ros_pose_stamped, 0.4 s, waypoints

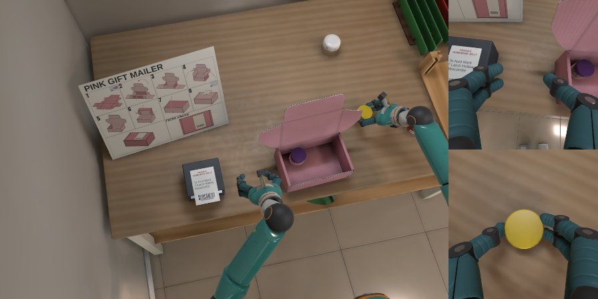R 707 -359 839, 56 20 -81, 33 -94 0, 44, tips 0 -31 145, 12 30 146, -12 32 146. L 593 106 965, 67 -6 -74, -9 -100 0, 55, tips 0 37 146, 12 -35 146, -12 -36 146. Base. Camera 308 310 2146, 32 -12 -94, -35 -94 0
right_pose: {position: {x: 0.7069, y: -0.3592, z: 0.8389}, orientation: {x: -0.938, y: -0.157, z: -0.305, w: 0.054}}
right_gripper: {position: 0.0443}
right_thumb: {thumb_x: 0.0000, thumb_y: -0.0307, thumb_z: 0.1449}
right_index: {index_x: 0.0115, index_y: 0.0298, index_z: 0.1463}
right_middle: {middle_x: -0.0115, middle_y: 0.0316, middle_z: 0.1461}
left_pose: {position: {x: 0.5925, y: 0.1065, z: 0.9646}, orientation: {x: 0.932, y: -0.043, z: 0.359, w: 0.014}}
left_gripper: {position: 0.0553}
left_thumb: {thumb_x: 0.0000, thumb_y: 0.0369, thumb_z: 0.1455}
left_index: {index_x: 0.0115, index_y: -0.0352, index_z: 0.1465}
left_middle: {middle_x: -0.0115, middle_y: -0.0359, middle_z: 0.1463}
base: {forward: 0.0000, left: 0.0000, turn_left: 0.000}

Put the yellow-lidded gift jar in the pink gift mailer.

right_pose: {position: {x: 0.6848, y: -0.3617, z: 0.9019}, orientation: {x: -0.938, y: -0.157, z: -0.305, w: 0.054}}
right_gripper: {position: 0.0296}
right_thumb: {thumb_x: 0.0000, thumb_y: -0.0160, thumb_z: 0.1405}
right_index: {index_x: 0.0115, index_y: 0.0186, index_z: 0.1437}
right_middle: {middle_x: -0.0115, middle_y: 0.0195, middle_z: 0.1435}
left_pose: {position: {x: 0.5922, y: 0.1066, z: 0.9646}, orientation: {x: 0.932, y: -0.043, z: 0.359, w: 0.014}}
left_gripper: {position: 0.0552}
left_thumb: {thumb_x: 0.0000, thumb_y: 0.0366, thumb_z: 0.1455}
left_index: {index_x: 0.0115, index_y: -0.0356, index_z: 0.1465}
left_middle: {middle_x: -0.0115, middle_y: -0.0360, middle_z: 0.1463}
